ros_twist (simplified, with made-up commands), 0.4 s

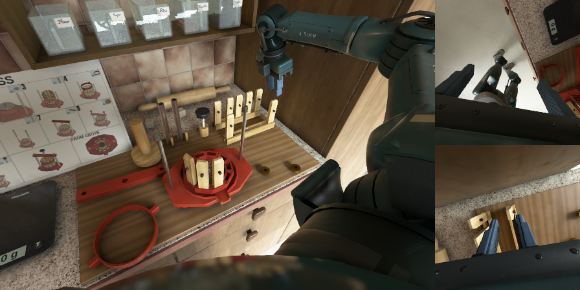R 454 -568 1075, -4 -28 -96, -98 20 -2, 30. L 282 281 1244, 0 0 -100, 65 -76 0, 110. Base. Head -38 45. Camera 94 -50 1410, 56 -44 -70, -61 -79 0

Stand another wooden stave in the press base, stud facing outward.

right_twist: {linear: {x: -0.004, y: -0.022, z: -0.015}, angular: {x: -0.03, y: -0.01, z: 0.05}}
right_gripper: {position: 0.030}
left_twist: {linear: {x: 0.000, y: 0.000, z: 0.000}, angular: {x: 0.00, y: 0.00, z: 0.00}}
left_gripper: {position: 0.110}
cmd_vel: {linear: {x: 0.000, y: 0.000}, angular: {z: 0.000}}
head: {pan: 0.00, tilt: 0.00}
